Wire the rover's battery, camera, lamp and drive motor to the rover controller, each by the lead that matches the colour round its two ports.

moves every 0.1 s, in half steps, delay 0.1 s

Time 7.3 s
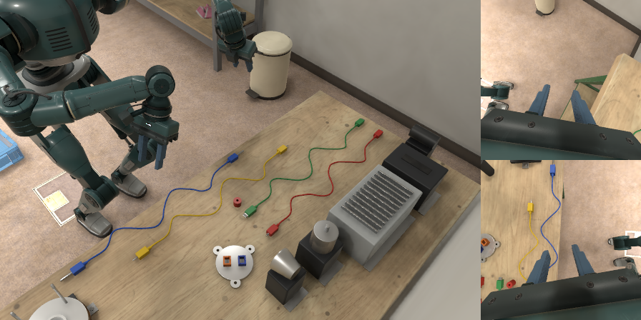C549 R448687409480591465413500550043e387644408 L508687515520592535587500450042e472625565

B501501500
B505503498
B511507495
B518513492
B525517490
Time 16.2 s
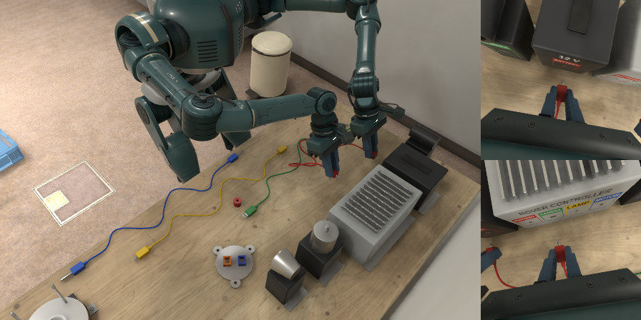C549 R569703417527592471429499430017e484642406 L603708439527592472428500430017e595635526

L509500495
L509500495
L509500495
L509500495
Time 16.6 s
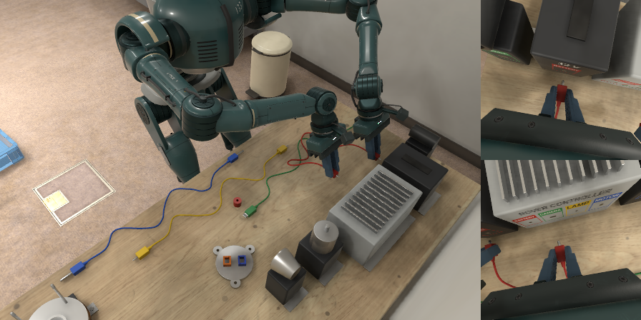C549 R569703416527592471428499430017e484642406 L605708437527592472428500431017e595636525

L509500495
L509500495502500499500
L508500493
L505500492
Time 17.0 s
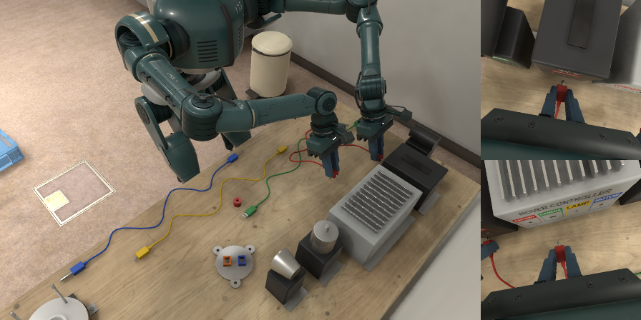C549 R569703417527592471428499430017e484642406 L607708436527592472428500430017e594636524

L508500493
L508500493
L508500493
L510500492
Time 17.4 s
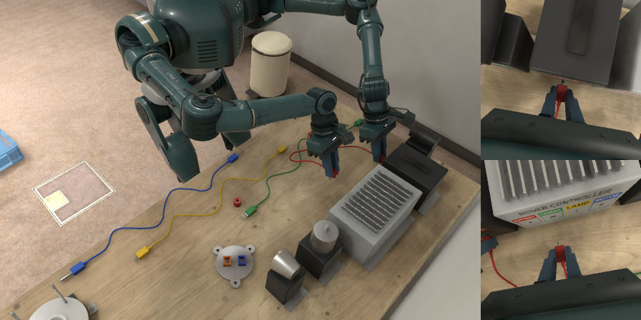C549 R569703417527592471428499430017e484642406 L608708435527592472428500431017e594637522

L511500490
L513500489
L512500487
L516500486
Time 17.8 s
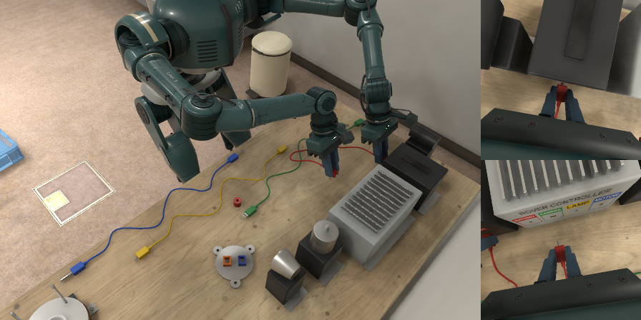C549 R569703417527592471428499430017e484642406 L609708434526593473428501431017e593637521

L517500483
L515500484
L520500480
L501502497500500500500
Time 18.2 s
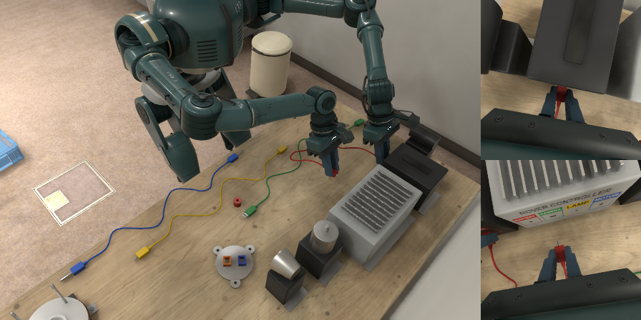C549 R569702417527592471428499430017e484642406 L610708433526593474428501431017e593638520

L501502497497500497500
hold
hold
hold
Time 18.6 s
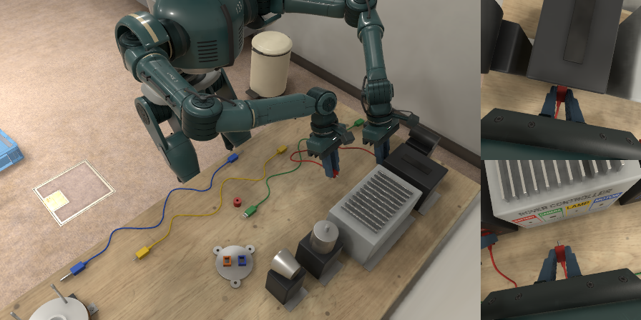C549 R569703417527592471428499430017e484642406 L610708433527593474428501431017e593637520

hold
L499500498496502499500
L498500501
hold
hold
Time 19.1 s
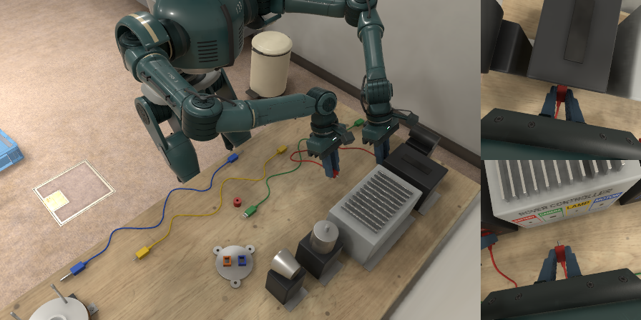C549 R569703416527592471428499430017e484642406 L610708433527592472428500431017e593637521

L496500501500500500517
hold
hold
hold
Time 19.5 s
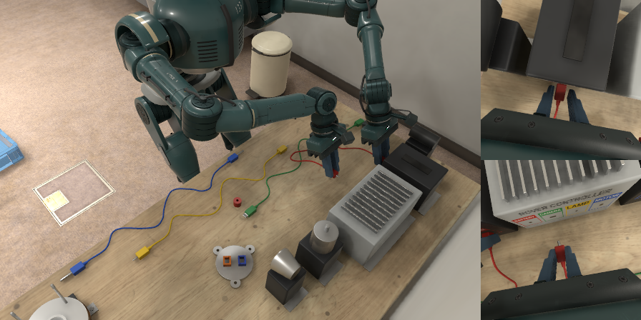C549 R569703416527592471428499430017e484642406 L609708433527592472428500431031e593637522

hold
hold
L496484506
L491466516500498500508
L492448537500488500500
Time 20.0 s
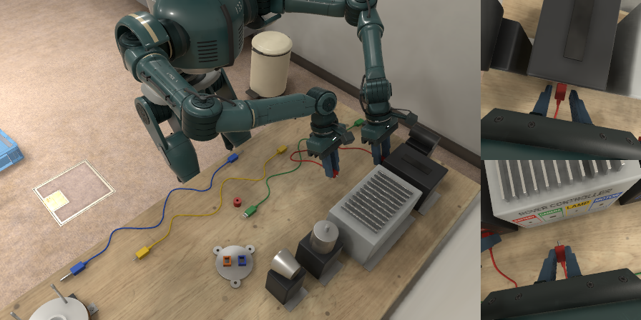C549 R569703416527592471428499430017e484642406 L609707434527592472428500431034e594637522

R503500501 L500444559501476502500
R514502510 L514456578501462502500
R530504519 L525472591501450502500
R548508527 L532486599503446501500
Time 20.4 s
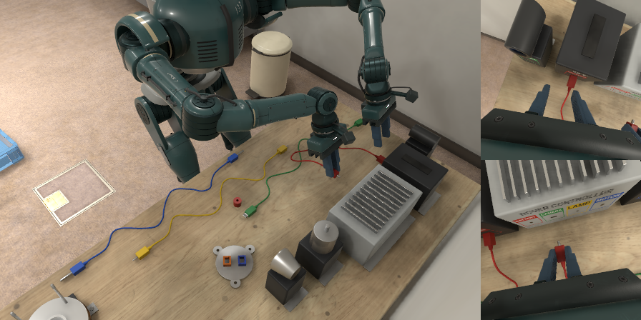C549 R570703417527592471428499430017e485643407 L609696445531592476440500420042e596630532

R558512530 L534490598503446501500
R556516520 L532494599501446502500e503490561
R544518503 L530494595501448502500
R529516492 L522494579501458502500
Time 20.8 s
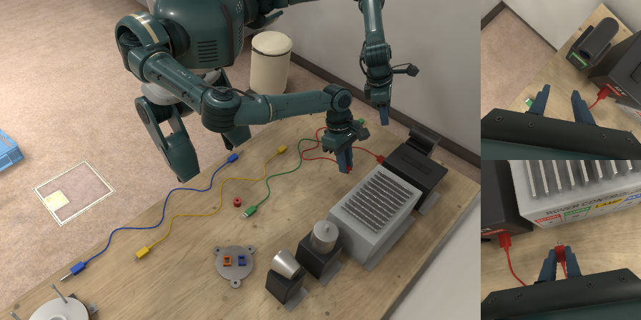C549 R581705422526592471428499430017e495645415 L616694466537592490475500403042e597628545

R517512489 L516494556501470502500
R508506493 L509496531503482501500
L503498509
hold
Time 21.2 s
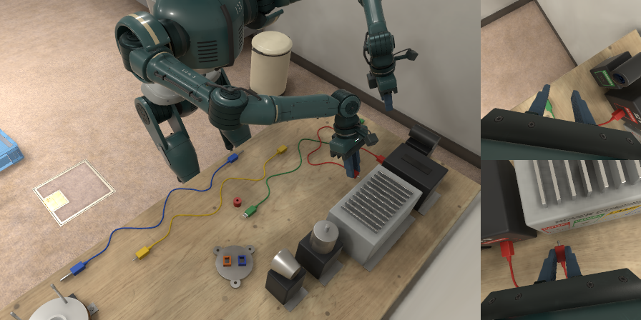C549 R586708421527592471428499430017e498647419 L620692478537593500499500400042e597628553

hold
hold
R502500495
R504500492
R505502490499500503500
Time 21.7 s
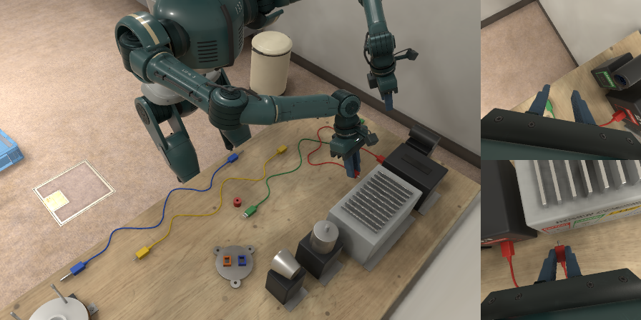C549 R586708420527592471429499430017e498647419 L620692478537593500499501400042e597628553

R505502490
R505502492
R505500492
R505500492
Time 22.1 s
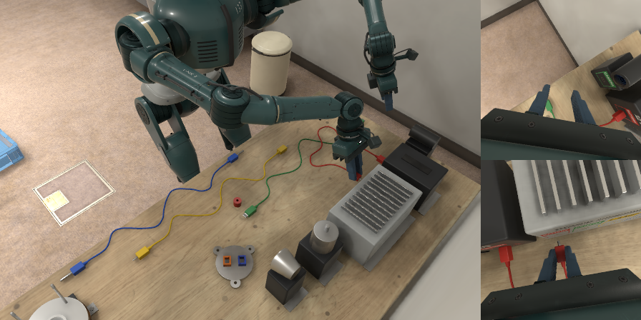C549 R587708418526592471429498430017e499647420 L620692478537593500499501400042e597628553

R505500492
R507500491
R507500491
R508500493
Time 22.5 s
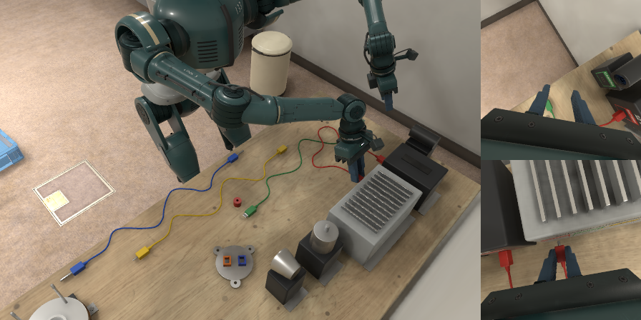C549 R588708416526592471428498430017e500647421 L620692478537593500499501400042e597628552

R507500491
R509500488
R510500488
R512502485
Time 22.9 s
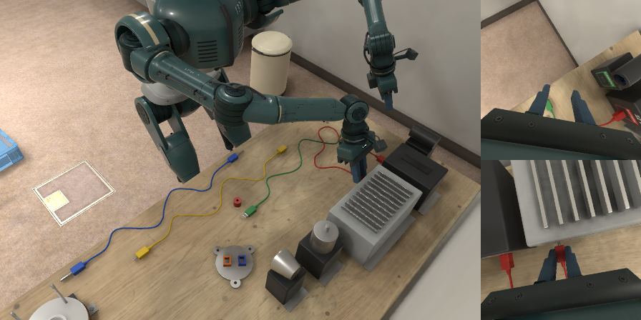C549 R589708416526592471429498430017e501648423 L619692478537593500499501400042e597628553

R513502484
R517502481
R515502482
R518502479
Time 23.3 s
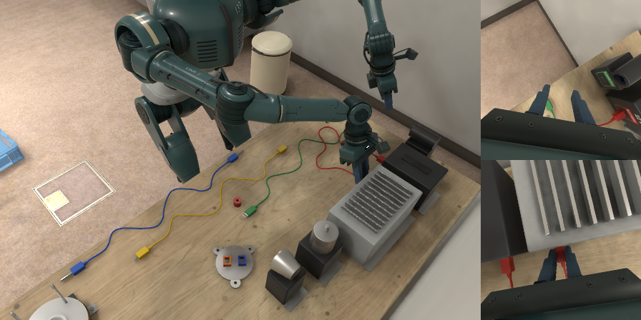C549 R590708415525593472429498430017e502648425 L619692478537593500499501400042e597628552

R502502499499500498500
R501502497
hold
hold
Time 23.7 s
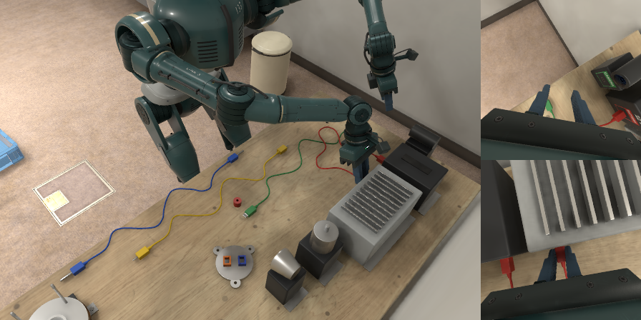C549 R590708415525593472429497430017e502648424 L620692478537593500499501400042e597628552

hold
hold
R500502500497500497500
R499502503
hold
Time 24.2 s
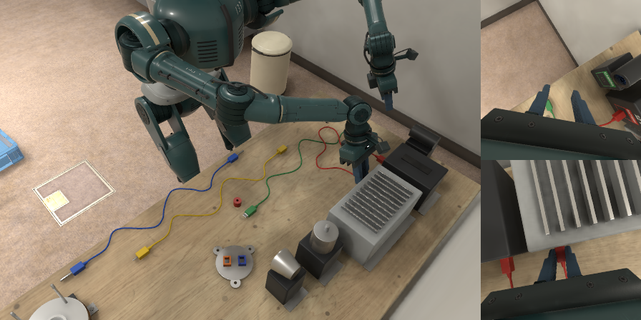C549 R590708415525592471429497430017e502648424 L620692478537593500499501400042e597628553

R497500503
hold
hold
R500500500500500500500
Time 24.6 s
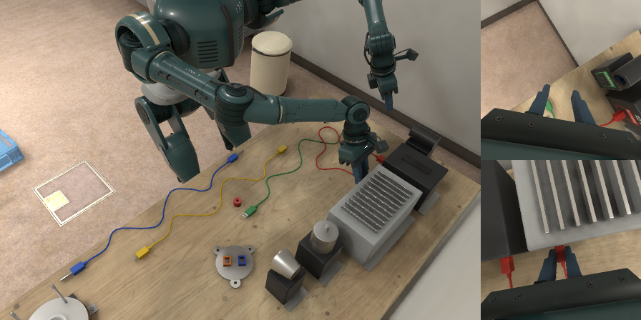C549 R590708415526592470429498430017e501648423 L620692478537593500499501400042e597628553

hold
hold
hold
R498500501500500500517
hold
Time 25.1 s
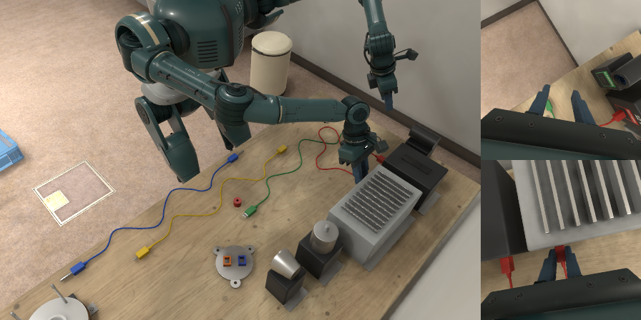C549 R590708415527592470429498430017e501648423 L620692478537593500499501400042e597628553

hold
hold
hold
hold
R495484508501500502500 L496502501500496500500
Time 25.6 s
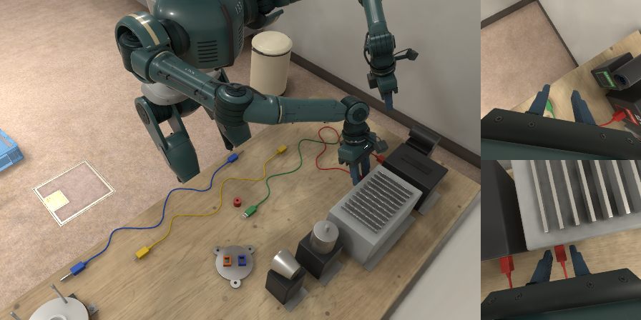C549 R590708415527592470429498430034e501648423 L620692478537593500499501400042e597628553

R484466514501502502508 L492504501500490500500
R465450510502512499500 L488506502500484500500
R446446503502524499500 L484508502500480500500
R428456490502538499500 L480510503500476500500
